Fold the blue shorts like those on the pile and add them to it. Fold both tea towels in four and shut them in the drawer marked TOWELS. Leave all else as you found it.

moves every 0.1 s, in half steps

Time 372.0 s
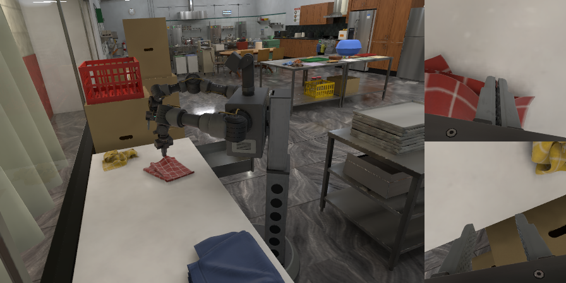C523 R387661686475595518405480474051e465584677 L411691640487597521583499555002e436600570

hold
hold
R501500496 L506470487498502500500
R502502491502498500500 L515440473496502499500
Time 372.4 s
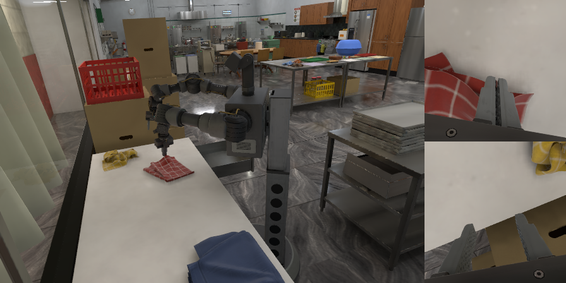C523 R387661685475595518405480474051e465584677 L411687638487597520584500555002e436599570

R503502483504496499500 L521420461496504499500
R504502477504496497500 L526424456495504497500
R503504473 L524430455495504497500
R503508471502496498500 L526438452495504495500
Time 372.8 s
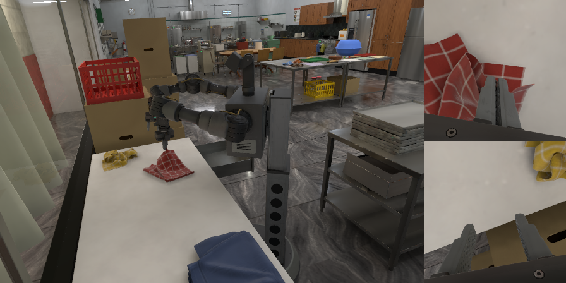C523 R388661681476595519406482472051e465584675 L416673630489598518585500553002e433587561

R502510467 L528444452495504495500
R502510465504496497500 L531448447495504497500
R502510459504496497500 L532450445495504497500
R501514453505494495500 L532454441493504497500
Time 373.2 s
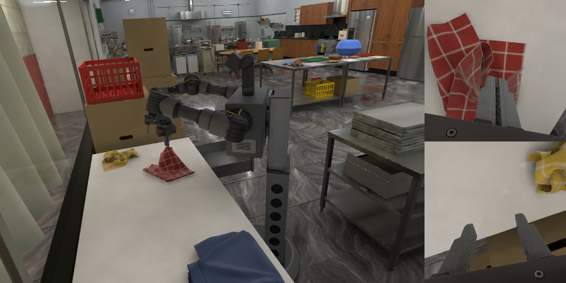C523 R388664674477595521406484469051e464584671 L422663620491598515586500551002e432579552

R501518443505494495500 L535458436493506495500
R502524436505492495500 L536460434493506495500
R503526430505492495500 L538464432493506495500e502460447
R502528426505492495500 L541470427493506495500e511448449
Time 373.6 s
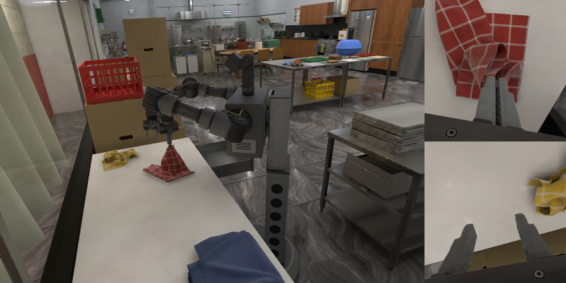C523 R389668661480595523408489463051e461587662 L429655607494599511588500547002e431572542

R502526426505494495500 L541480427493506495500e511454449
R503526428503492495500 L541488425493506495500
R503526432503492495500 L539494427491508496500
R504528436505492495500 L539498425491510496500
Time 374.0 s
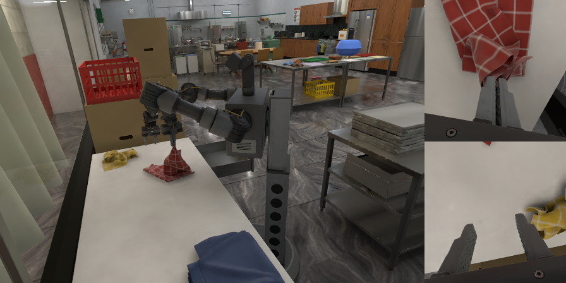C523 R389673647481595524409493459051e459592649 L437653593497600507590500543002e433565531

R507528438505492493500 L539502427491510496500
R508526437505492493500 L537504426493510497500
R508522444503492495500 L532504433493508497500
R505520452504494497500e506522448 L528504444493506497500
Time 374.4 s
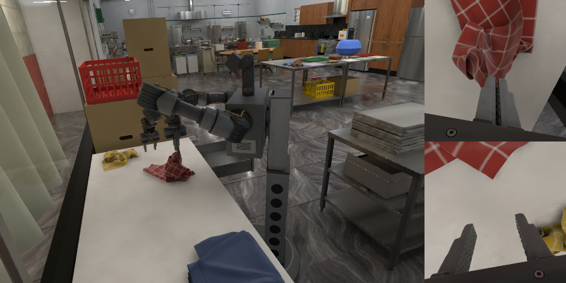C523 R390678636484595526411498454051e460599635 L443654579499600502593500538002e433564522

R499514464502494500500e506496466 L523504459495506497500
R504512479500496498500e505470485 L517504472496504499500
R507506495500498498500e502468502 L507502484
R508504500e501484504 L503500493
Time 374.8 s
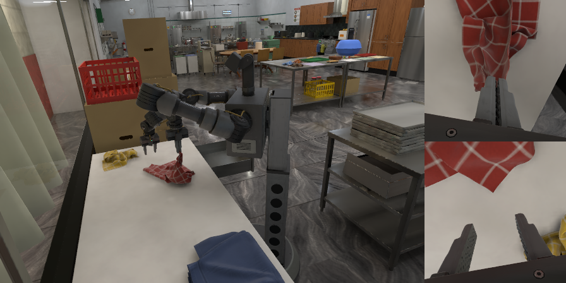C523 R391680632485595527412499452051e461596631 L446654574500600500593500536002e433564518

Re500494502
hold
hold
hold
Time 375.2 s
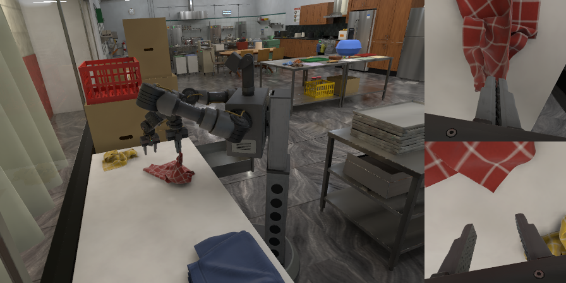C523 R391681632485595527412499452051e461595631 L446654574500600500593500536002e433564518

hold
hold
hold
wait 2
R500514492502488500497
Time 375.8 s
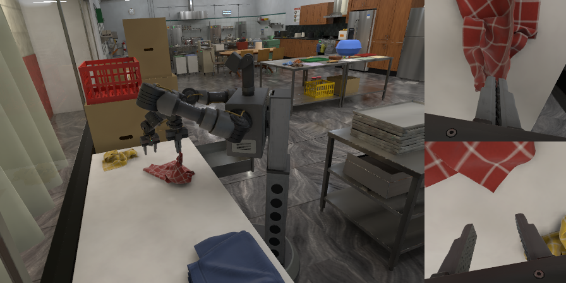C523 R391681632484595526412499452051e461595631 L446654574500600500593500536002e433564518

R501528485502474500500e498510509
R503538481502464502500e496510521
R501536485502464502500e494510532
R504536487502464502500e494510534
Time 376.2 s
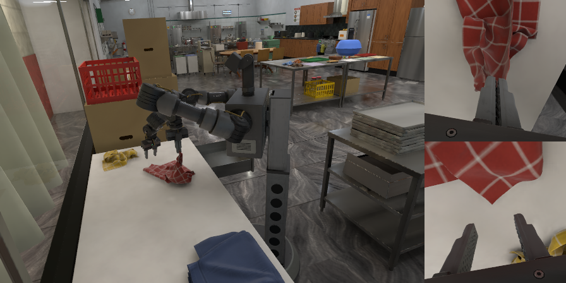C523 R392687629479595525424500435048e460597634 L446654574500600500593500536002e433564518

R504534487502464502500e494514534
R500534492502468502500e494518532
R499532494500476502497e497524525
R499534496500486502497e495530517
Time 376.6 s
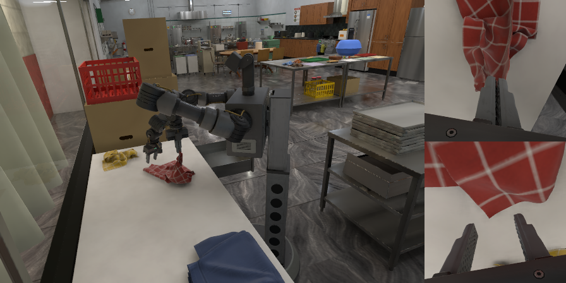C523 R392693628473594521439500421048e459601640 L446654574500600500593500536002e433564518

R499532496500496502497e499536504
R500528500500500500500e500534500
R502524500e500528498
R500518500e502520500
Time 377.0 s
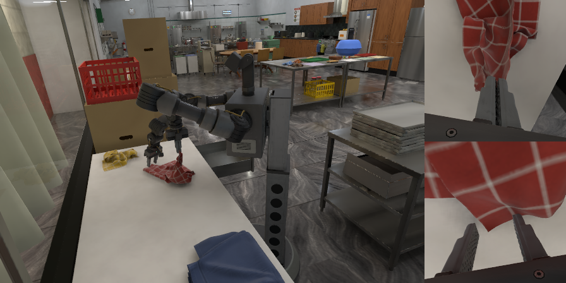C523 R392699627473594520441500419045e459607641 L446654574500600500593500536002e433564518

R500512500e500518500
R500506500e500510500
hold
hold
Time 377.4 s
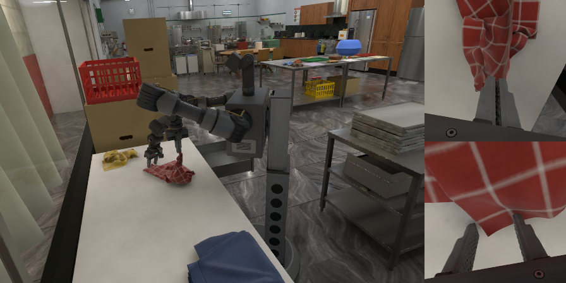C523 R392700627472594520441500419045e459609641 L446654574500600500593500536002e433564518

R502502500500500500493
hold
hold
hold
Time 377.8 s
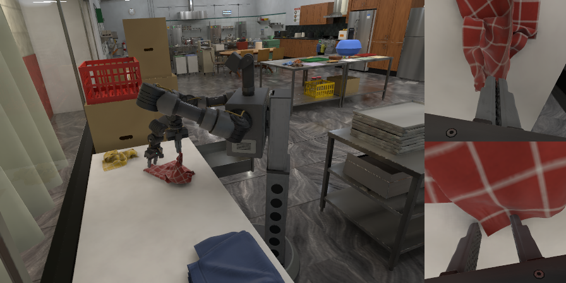C523 R392700627472594520441500419038e459609641 L446654574500600500593500536002e433564518

R500502502500500500492
hold
hold
hold
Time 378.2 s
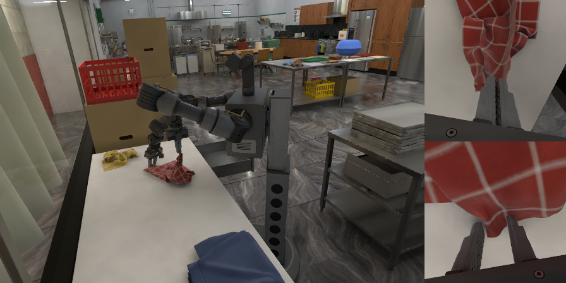C523 R392700627472594520441499419030e459609641 L446654574500600500593500536002e433564518

R500502500500500498492
hold
hold
hold
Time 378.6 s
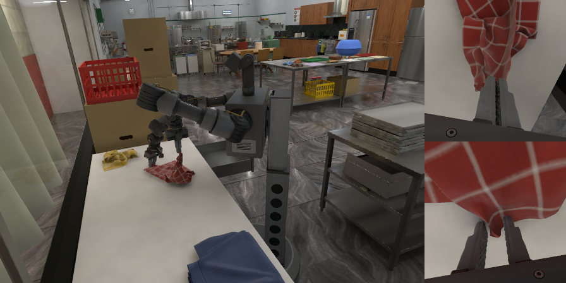C523 R392700627473594520441499419022e459609641 L446654574500600500593500536002e433564518

R502502500502500500492
hold
hold
R500502502
